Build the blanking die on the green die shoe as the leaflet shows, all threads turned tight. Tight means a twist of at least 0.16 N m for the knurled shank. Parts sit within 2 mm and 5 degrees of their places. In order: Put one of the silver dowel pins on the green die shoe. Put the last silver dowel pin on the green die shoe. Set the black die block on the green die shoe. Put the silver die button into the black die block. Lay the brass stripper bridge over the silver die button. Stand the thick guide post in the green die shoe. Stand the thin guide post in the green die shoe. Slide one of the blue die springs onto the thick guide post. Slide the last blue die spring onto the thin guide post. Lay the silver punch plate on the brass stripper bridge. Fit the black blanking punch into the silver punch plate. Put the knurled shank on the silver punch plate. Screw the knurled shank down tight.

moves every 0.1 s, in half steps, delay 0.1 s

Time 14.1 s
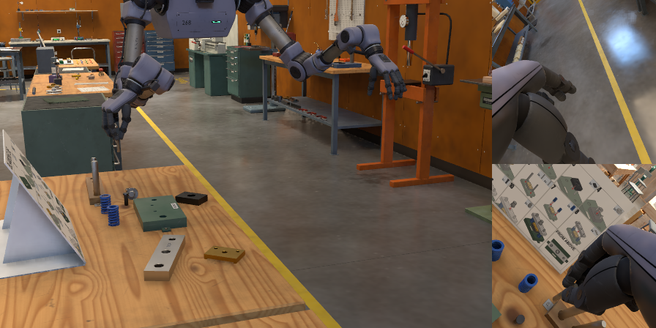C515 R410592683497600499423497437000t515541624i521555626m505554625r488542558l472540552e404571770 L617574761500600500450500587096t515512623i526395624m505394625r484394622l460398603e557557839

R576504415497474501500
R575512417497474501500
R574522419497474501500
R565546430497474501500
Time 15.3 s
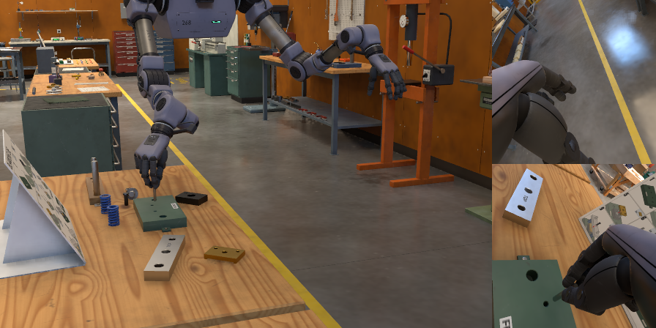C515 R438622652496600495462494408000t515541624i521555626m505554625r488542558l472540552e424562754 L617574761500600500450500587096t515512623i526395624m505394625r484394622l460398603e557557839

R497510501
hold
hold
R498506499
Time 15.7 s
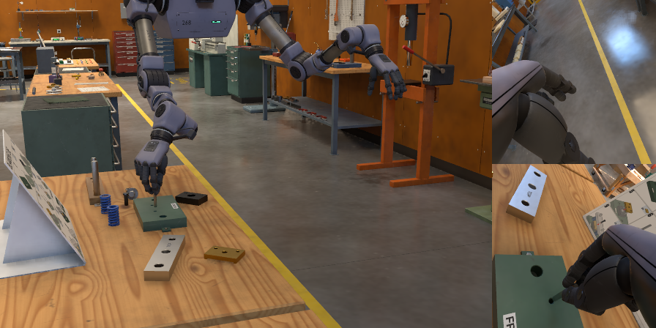C515 R437624653497600495462494408000t515541624i521555625m505554625r488542558l472540552e424562754 L617574761500600500450500587096t515512623i526395624m505394625r484394622l460398603e557557839

R497512498
R497512498
R498510499
R500510500
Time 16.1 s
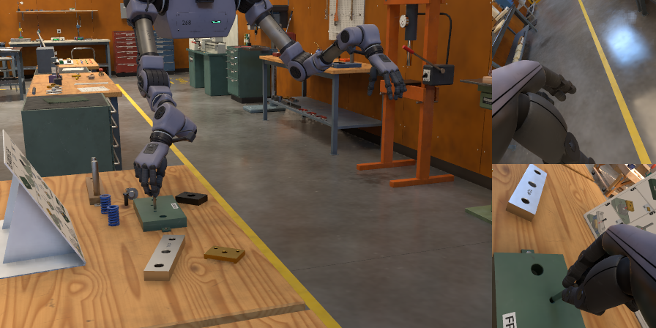C515 R437626652497600495462494408000t515541624i521555625m505554625r488542558l472540552e424561754 L617574761500600500450500587096t515512623i526395624m505394625r484394622l460398603e557557839

R500512500
R500514500
R500516500
R500516500
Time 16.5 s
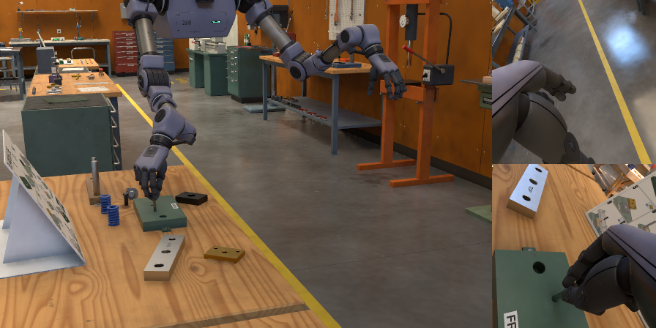C515 R437629652497600495462494408000t515541624i521555625m505554625r488542558l472540552e425561753 L617574761500600500450500587096t515512623i526395624m505394625r484394622l460398603e557557839

R500514500
R500508500
hold
hold
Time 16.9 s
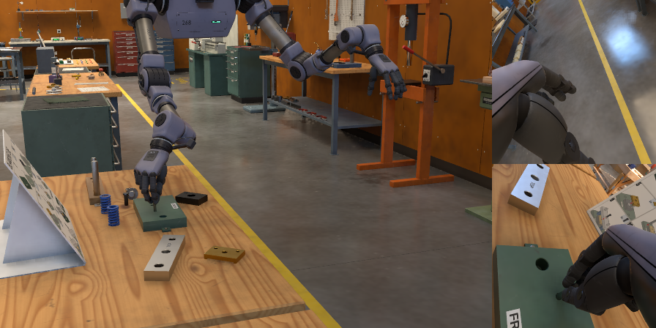C515 R437631652497600495462494408000t515541624i521555625m505554625r488542558l472540552e425560752 L617574761500600500450500587096t515512623i526395624m505394625r484394622l460398603e557557839

R499502502503500499500t501506498i500497499
Rt500502500i500499500m500499500
Rt500499500i500501500m500501500
hold
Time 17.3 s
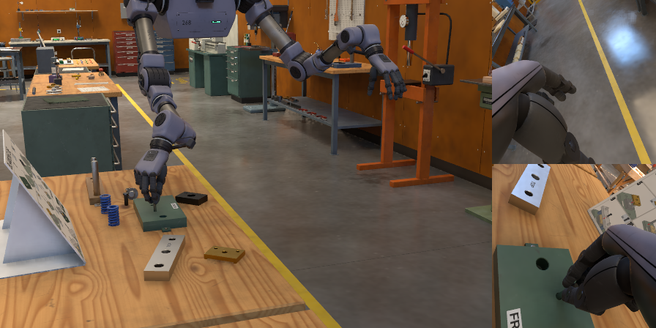C515 R437631652497600496462495408000t515540625i521555626m505555625r488542558l472540552e425560752 L617574761500600500450500587096t515512623i526395624m505394625r484394622l460398603e557557839

Rt500499500i500501500m500501500
R500502500t500499500i500501500m500501500
Rt500497500i500503500m500504500
Rt500492500i501507500m500508500r500499502l500499502
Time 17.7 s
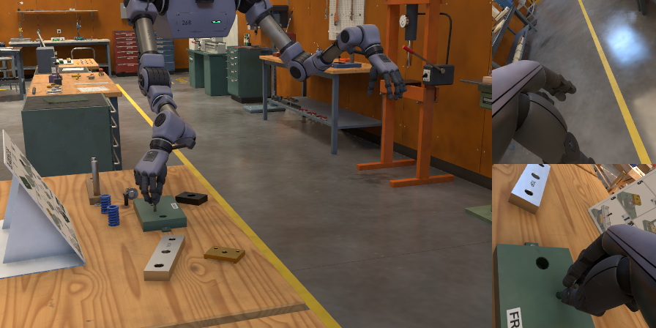C515 R437631652497600496462495408003t515538625i521557625m505556625r488542558l472540552e425560752 L617574761500600500450500587096t515512623i526395624m505394625r484394622l460398603e557557839

Rt500492500i501508500m500508500r500499505l500499504
Ri500505500m500504500r500499506l500498505
Rr500499505l500499504
Rr500500503l500499503
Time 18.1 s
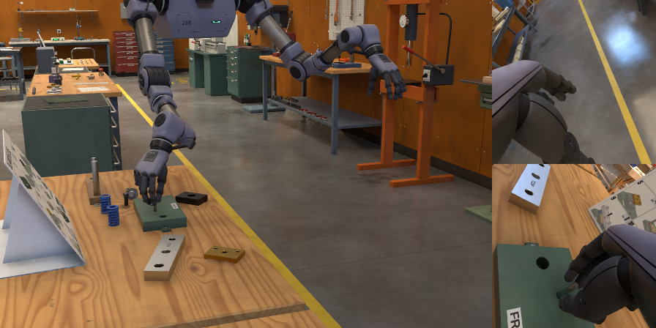C515 R437631652497600496462495408019t515530625i522564625m505564625r489540563l473538557e425560752 L617574761500600500450500587096t515512623i526395624m505394625r484394622l460398603e557557839

Rr500500502
hold
R500496500l500500501
R500480500
R499462502t500498500i500501500m500501500
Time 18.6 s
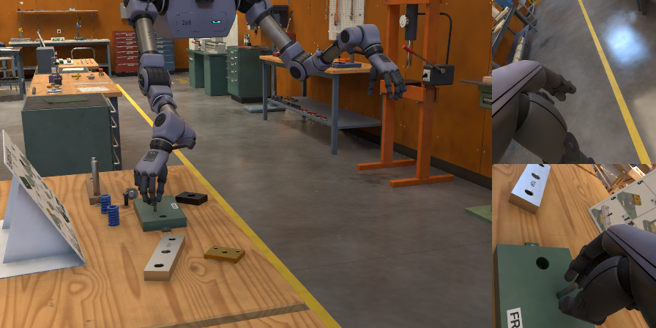C515 R437630652497600496462495408019t515530625i522564625m505564625r489540566l473537559e425560752 L617574761500600500450500587096t515512623i526395624m505394625r484394622l460398603e557557839

R496442502500502500500m500502500
R492426509500504500500
R478418524500506500500
R463422546503508499500
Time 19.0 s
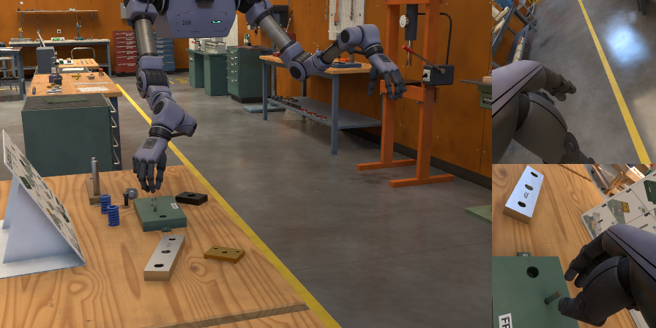C515 R436618653498600496460495408022t515528625i522565625m505565625r489540566l473537560e421564757 L617574761500600500450500587096t515512623i526395624m505394625r484394622l460398603e557557839

R447440566503510499500
R437462579503510499500
R431484584503510499500
R431494584503510499500
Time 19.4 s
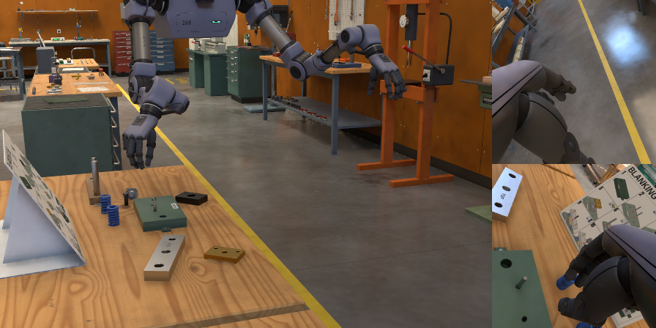C515 R425606667498600496454496411022t515528625i522565625m505566625r489540566l473537560e408571769 L617574761500600500450500587096t515512623i526395624m505394625r484394622l460398603e557557839

R428498585503510499500
R428500585503510499500
R428500585503510499500
R427502587503510499500
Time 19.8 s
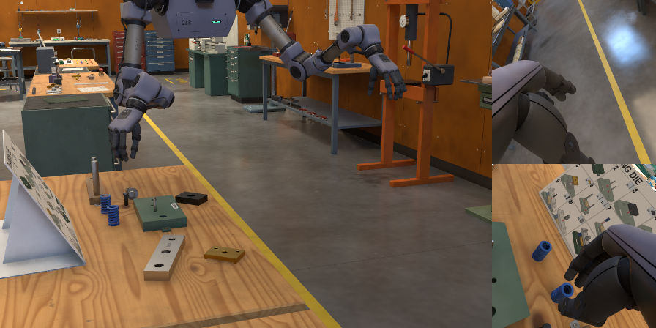C515 R410606684499600497448497414022t515528625i522565625m505566625r489540566l473537560e390573784 L617574761500600500450500587096t515512623i526395624m505394625r484394622l460398603e557557839

R427502587503510499500
R430500586503510499500
R431500584503510499500
R431502584503510499500
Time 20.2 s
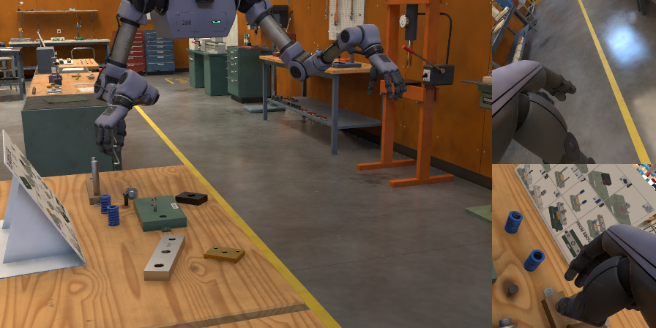C515 R396606702499600498442498418022t515528625i522565625m505566625r489540566l473537560e369567797 L617574761500600500450500587096t515512623i526395624m505394625r484394622l460398603e557557839

R428508585503510499500
R433518581501510498500
R440536573501510498500
R449552562503508499500
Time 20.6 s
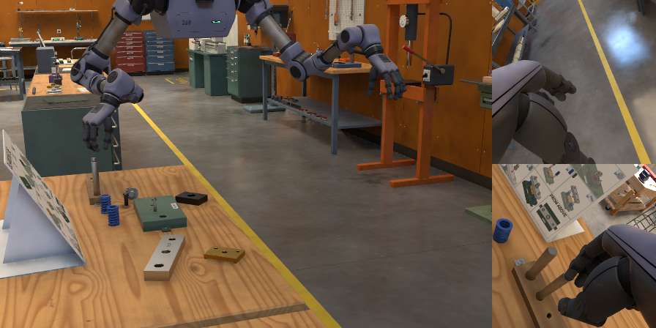C515 R382608719500600499437499423022t515528625i522565625m505566625r489540566l473537560e348552807 L617574761500600500450500587096t515512623i526395624m505394625r484394622l460398603e557557839

R465560542502506501500
R481560524500506500500
R494552510
R495540504
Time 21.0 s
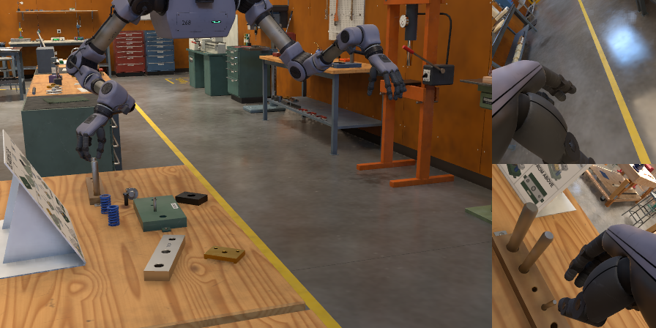C515 R375620727500600500433500426022t515528625i522565625m505566625r489540566l473537560e350553815 L618574761500600500450500587096t515512623i526395624m505394625r484394622l460398603e557557839

R497520501500502500500
hold
hold
hold
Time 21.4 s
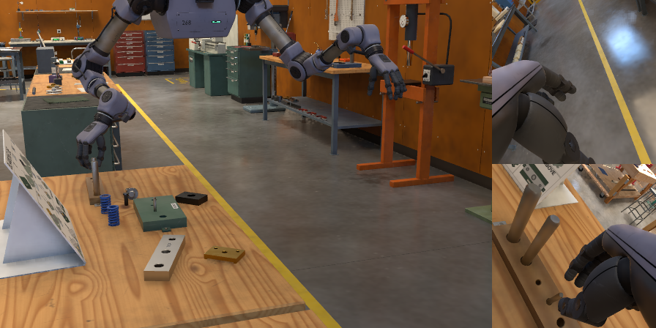C515 R375624728500600500432500426022t515528625i522565625m505566625r489540566l473537560e352554815 L617574761500600500450500587096t515512623i526395624m505394625r484394622l460398603e557557839

R500514500t500501500i500499500m500499500
R500528500t500503500i500498500m500498500
R502534501t501504500m500499500
R500532500t501508498i500497499m500497499r500500498l500500498
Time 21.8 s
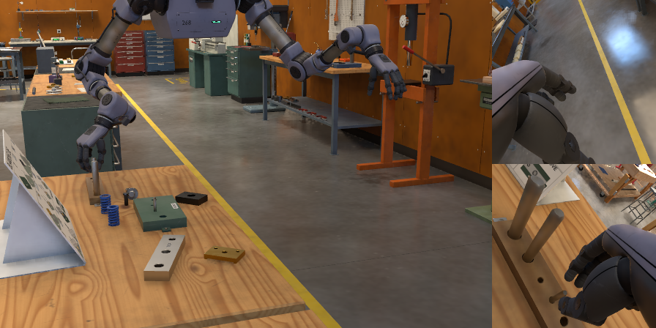C515 R375628728500600500432500426018t515531625i522564625m505564625r489540566l473537560e355556816 L617574761500600500450500587096t515512623i526395624m505394625r484394622l460398603e557557839

R500526500t500501500i500499500m500499500r500500501l500500499
R501520498t500498500m500499500r500500501l500500501
R500510500l500500501
R500504500
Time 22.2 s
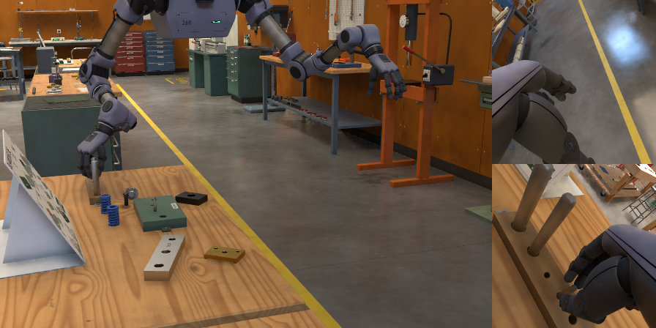C515 R375633727500600500432500426016t515531624i522563625m505563625r489540566l473537560e358558816 L618574761500600500450500587096t515512623i526395624m505394625r484394622l460398603e557557839

hold
R500500500t500501500i500498500m500499500
Rt500505500i500495500m500495500
Ri500495500
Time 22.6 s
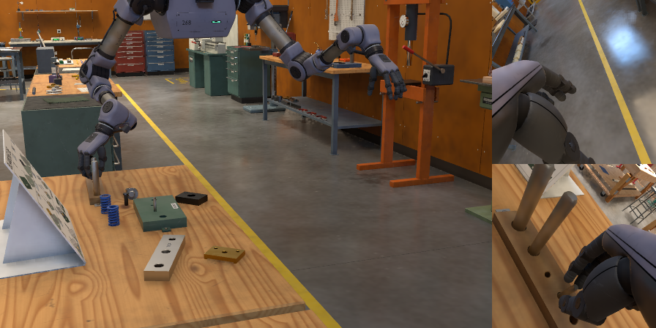C515 R375633727500600500432500426014t515532624i522561625m505561625r489540566l473537559e358558817 L617574761500600500450500587096t515512623i526395624m505394625r484394622l460398603e557557839

Rt500504500i499494500m500495500
Rt500504500i499494500m500495500
Rt500504500i499494500m500495500
Rt500504500i500495500m500495500
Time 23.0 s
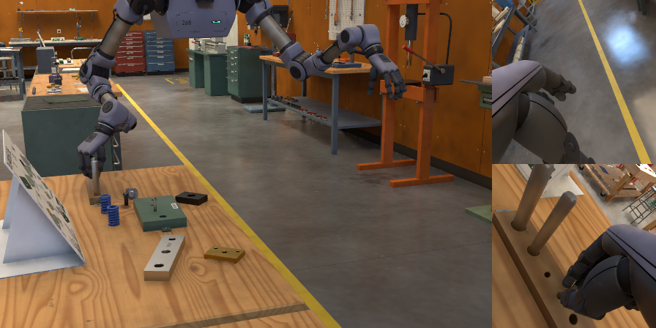C515 R375633727500600500432500426002t515537624i521554626m505555625r489540566l473537559e358558817 L617574761500600500450500587096t515512623i526395624m505394625r484394622l460398603e557557839

Rt500501499i500498499m500499499
Rt500506498i500497498m500498498r500500498l500500499
Rt501507497i500497498r500500497l500500497
R500498500t501508498m500496499r500500497
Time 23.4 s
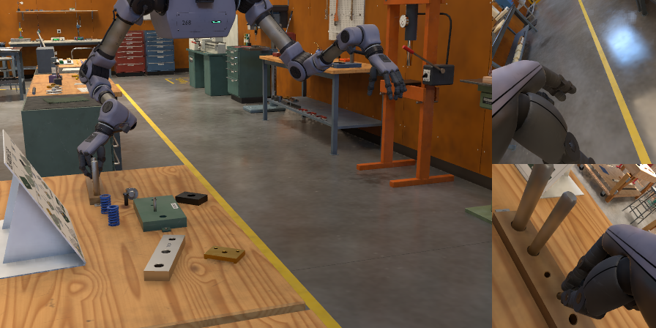C515 R375633727500600500432500426000t515538624i520548625m505554625r489540564l473537558e358558817 L617574761500600500450500587096t515512623i526395624m505394625r484394622l460398603e557557839

R500490500t501506498i500502500r500500497l500500497
R500478500t501506499i500503501r500500497
R500468500l500501498
R500460500r500501498
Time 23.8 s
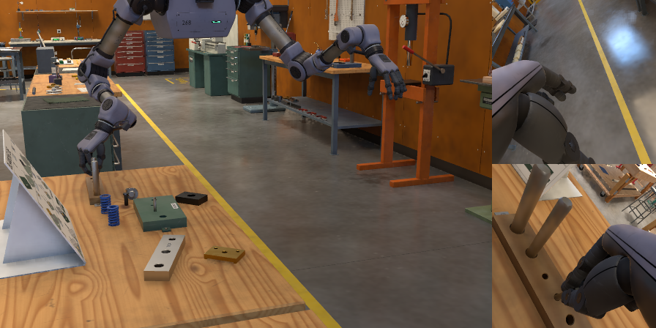C515 R375629728500600500432500426000t515539624i521549625m505554626r489540561l473538555e355557816 L617574761500600500450500587096t515512623i526395624m505394625r484394622l460398603e557557839

R500462500
R500466500i500500499l500501499
R501480498
Rm500495498
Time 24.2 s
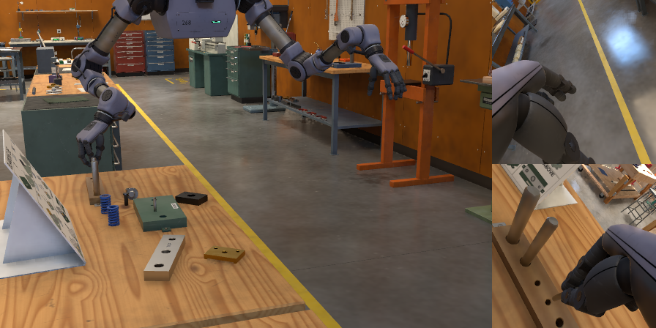C515 R375622727500600500432500426000t515538625i521549625m505554626r488541560l473539554e351553815 L617574761500600500450500587096t515512623i526395624m505394625r484394622l460398603e557557839

R500500500i500501500r500500499
hold
R500496500
R500482500
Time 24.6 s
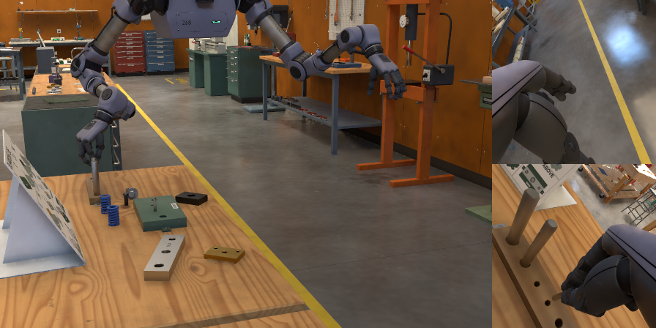C515 R375622727500600500432500426000t515538625i521549625m505554626r488541559l473539554e351553815 L617574761500600500450500587096t515512623i526395624m505394625r484394622l460398603e557557839

R500462500
R498440499
R498428499
R498430499t501507497i500502500m500495497r500501500
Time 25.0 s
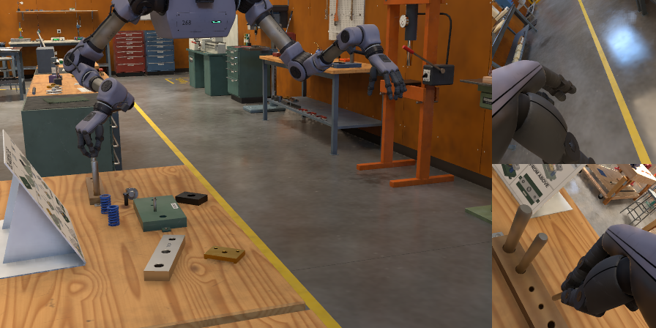C515 R375611727500600499432500426000t515538625i521549625m505554626r488541559l473539554e342545810 L618574761500600500450500587096t515512623i526395624m505394625r484394622l460398603e557557839

R500444500t501508497r500501499l500500499
R502468501
hold
hold
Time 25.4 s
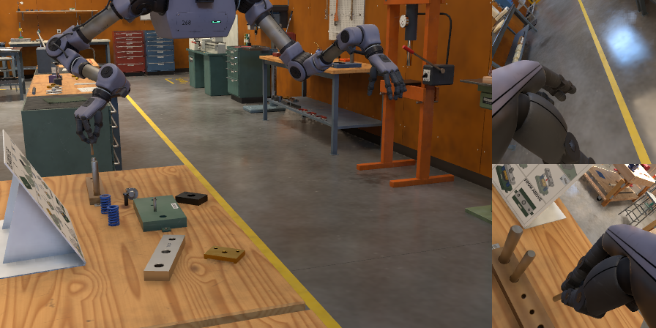C515 R375603727500600500432500426000t515538624i521549625m505554625r488542558l472539553e334535802 L617574761500600500450500587096t515512623i526395624m505394625r484394622l460398603e557557839

hold
B501500501
B507503511
B518509529
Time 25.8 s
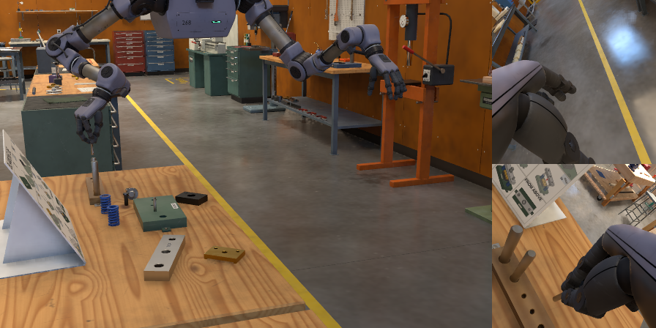C515 R376603727500600500433500426000t515538624i521549625m505554625r488542558l472539553e335535800 L618574762500600500449500586096t515512623i526395624m505394625r484394622l460398603e558557839

B529515547
B535519556
R501500498502500501500 B534518555
B528514544
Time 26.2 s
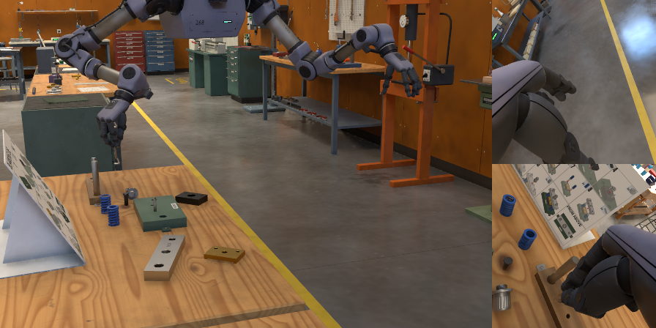C515 R406603709500600500444500417000t515538624i521549625m505554625r488542558l472539553e354535777 L640574780500600500437500578096t515512623i526395624m505394625r484394622l460398603e569557847

B517508526
R496500502
hold
hold
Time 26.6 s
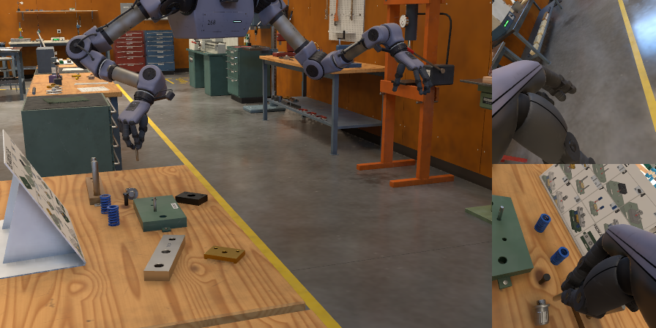C515 R415603705499600501448500415000t515538624i521549625m505554625r488542558l472539553e361535769 L646574786500600500434500575096t515512623i526395624m505394625r484394622l460398603e572557850

hold
hold
hold
R510506480500498500500
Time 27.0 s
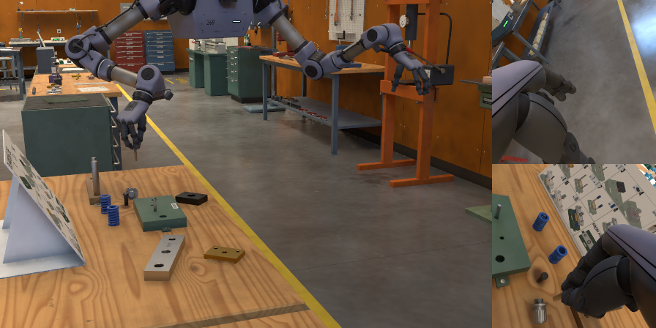C515 R415603705500600500448500415000t515538624i521549625m505554625r488542558l472539553e361535770 L646574786500600500434500575096t515512623i526395624m505394625r484394622l460398603e572557850

R518512457502496501500
R531520432501494503500
R539522416502490504500
R545526406502490504500
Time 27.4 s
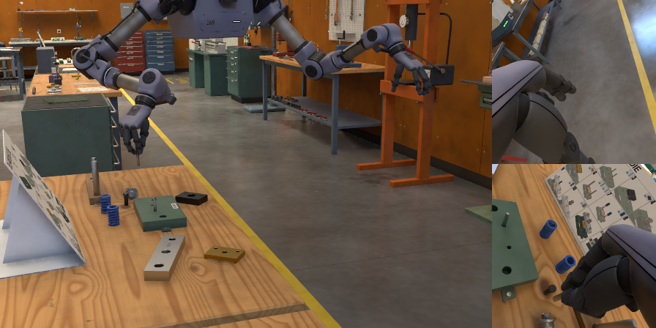C515 R420607693498600502452501412000t515538624i521549625m505554625r488542558l472539553e372549768 L646574786500600500434500575096t515512623i526395624m505394625r484394622l460398603e572557850

R546528397500490504500
R547532398500490504500
R545536406500488504500
R534544425501490503500
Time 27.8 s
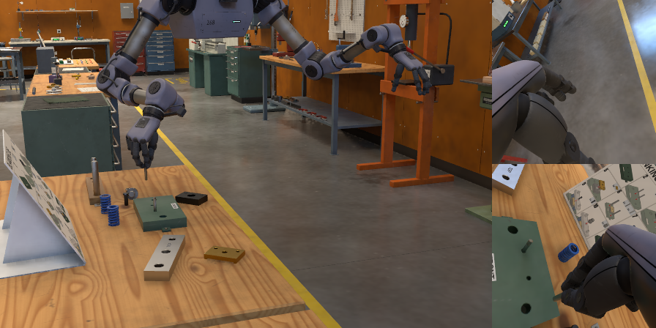C515 R430614672495600503459501409000t515538624i521549625m505554625r488542558l472539553e393563760 L646574786500600500434500575096t515512623i526395624m505394625r484394622l460398603e572557850

R521550450501492503500
R511550474
R506542490
R501524498497498501500
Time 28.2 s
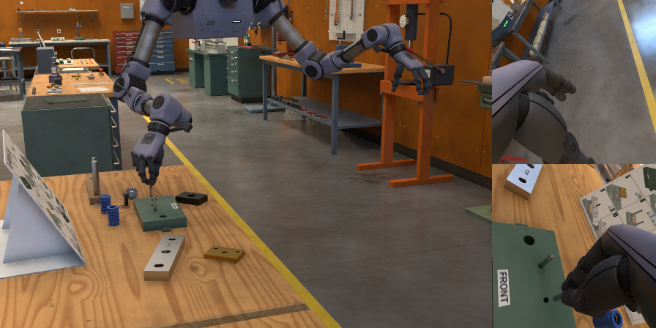C515 R433623665494600504462501408000t515538624i521549625m505554625r488542558l472539553e404567757 L646574786500600500434500575096t515512623i526395624m505394625r484394622l460398603e572557850

hold
hold
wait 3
R497500501
hold
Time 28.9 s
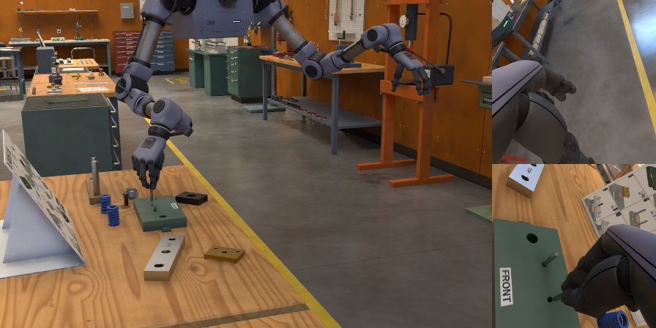C515 R433624665494600503463500407000t515538624i521549625m505554625r488542558l472539553e404568758 L646574786500600500434500575096t515512623i526395624m505394625r484394622l460398603e572557850

hold
hold
R499506497499500497500
R499512497499500495500
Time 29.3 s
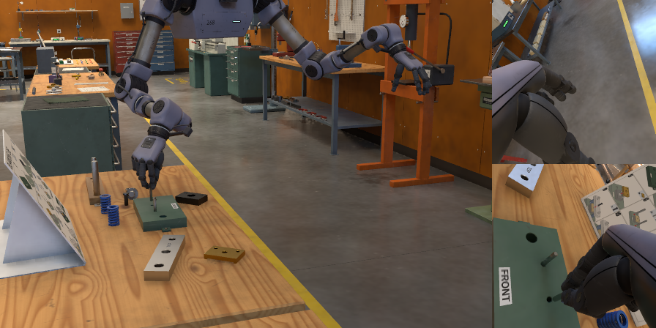C515 R433625665494600503463500407000t515538624i521549625m505554625r488542558l472539553e404568758 L646574786500600500434500575096t515512623i526395624m505394625r484394622l460398603e572557850

R500514500
R502510501
R503510499
R501510498
